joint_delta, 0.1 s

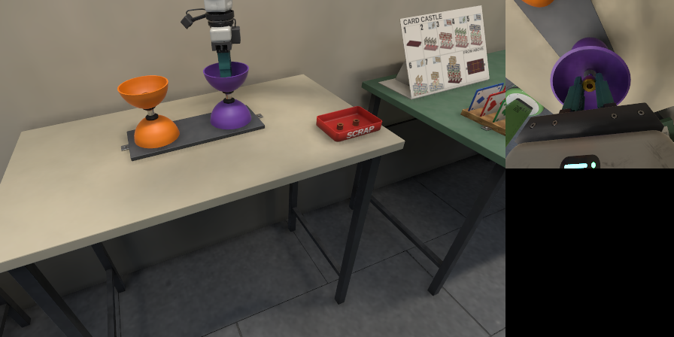R joints 34 75 -91 87 -105 88 -14, 820 114 158, 0 0 -100, 93 -37 0, 24. Torso joints 547. Base. Camera 20 346 461, 74 -27 -61, -38 -93 -5

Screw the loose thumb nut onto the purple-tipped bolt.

R502498497500498497499476 B500500500
